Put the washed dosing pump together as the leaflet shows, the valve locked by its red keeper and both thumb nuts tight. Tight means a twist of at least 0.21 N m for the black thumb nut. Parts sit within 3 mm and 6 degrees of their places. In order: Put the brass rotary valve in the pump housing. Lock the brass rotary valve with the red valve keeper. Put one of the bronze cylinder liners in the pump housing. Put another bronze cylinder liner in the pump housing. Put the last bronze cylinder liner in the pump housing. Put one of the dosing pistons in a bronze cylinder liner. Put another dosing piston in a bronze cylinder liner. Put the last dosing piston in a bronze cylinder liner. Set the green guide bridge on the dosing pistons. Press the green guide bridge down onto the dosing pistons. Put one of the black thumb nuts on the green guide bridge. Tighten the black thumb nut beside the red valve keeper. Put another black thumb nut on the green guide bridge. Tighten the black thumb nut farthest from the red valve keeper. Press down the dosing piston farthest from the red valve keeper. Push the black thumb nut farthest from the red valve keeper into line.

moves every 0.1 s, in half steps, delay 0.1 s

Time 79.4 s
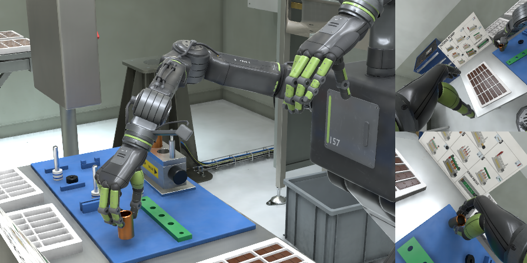C519 R460638531501600500434501424026t515526624i524566625m506567626r490540560l479540555e493583623 L547572502500600499588500548096t515512623i521394624m504394625r487393622l472396602e640543490

R522436612500516500500t501513497i499493498r500501497l500501498e513456604
R524438618500516500500l500501498e518468607
R523440616500516500500t501514497l500501498e524476605
R524440614502516499500r499501499e529484602
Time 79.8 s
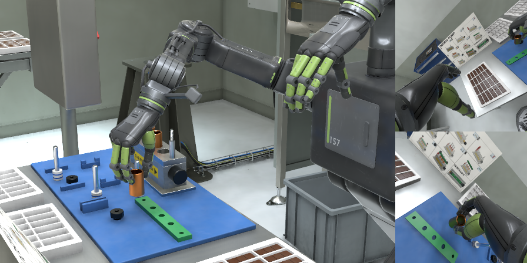C519 R465625555500600499426499432025t515526624i523565625m506566625r490541557l479541552e495574644 L547572502500600499588500548096t515512623i521394624m504394625r487393622l472396602e640543490

R524442614502516499500e535490598
R524440614502516499500e540496597
R524440614501516498500r500501499e543504592
R526444613501516498500e544512587
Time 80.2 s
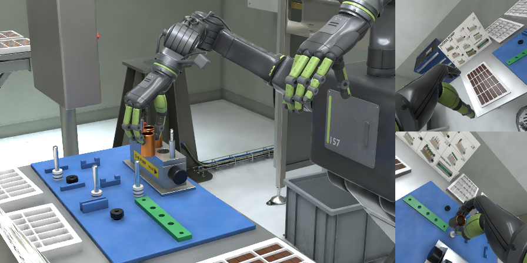C519 R470613579500600499419499442025t515526624i523565625m506566625r490542557l478541551e503572666 L547572502500600499588500548096t515512623i521394624m504394625r487393622l472396602e640543490

R526460611502516499500e542526582
R523486608502514499500e543540577
R517538587502512499500
R513582561502508499500
